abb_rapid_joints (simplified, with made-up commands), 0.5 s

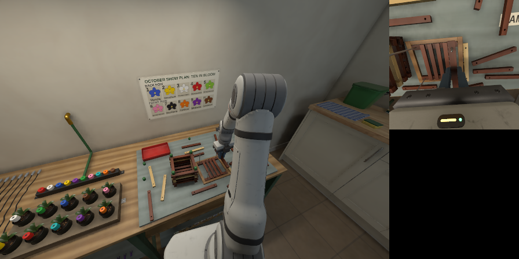R joints 19 24 119 0 37 -27, 485 -145 108, 0 0 -100, 15 -99 0, 15. Torso joints 502. Camera 8 131 726, 77 -17 -62, -22 -98 0
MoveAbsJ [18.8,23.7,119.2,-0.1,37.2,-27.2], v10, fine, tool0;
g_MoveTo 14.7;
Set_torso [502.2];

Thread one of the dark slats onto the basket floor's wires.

MoveAbsJ [18.8,31.1,120.5,-0.2,28.4,-27.1], v150, fine, tool0;
g_MoveTo 0.0;
